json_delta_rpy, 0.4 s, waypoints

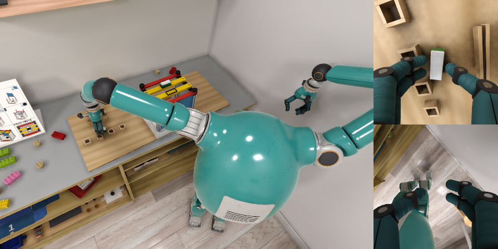R 298 -242 266, 3 1 -100, -6 -100 -1, 31, tips 0 -25 145, 12 23 147, -12 23 147. L 149 729 39, -9 -2 -100, 91 40 -9, 28, tips 0 24 145, 12 -21 145, -12 -22 147. Base. Camera -464 236 1001, 61 3 -79, 15 -99 8

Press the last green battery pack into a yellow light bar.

{"right": {"position": {"x": 0.2, "y": 0.3, "z": -0.2}, "thumb": {"thumb_x": 0.0, "thumb_y": 0.7, "thumb_z": 0.0}, "index": {"index_x": 0.0, "index_y": -0.5, "index_z": -0.4}, "middle": {"middle_x": 0.0, "middle_y": -0.5, "middle_z": -0.7}}, "left": {"position": {"x": -0.8, "y": -0.9, "z": -2.0}, "grip": 0.12, "thumb": {"thumb_x": 0.0, "thumb_y": -7.0, "thumb_z": 0.0}, "index": {"index_x": 0.0, "index_y": 5.0, "index_z": 1.5}, "middle": {"middle_x": 0.0, "middle_y": 5.5, "middle_z": 0.0}}}
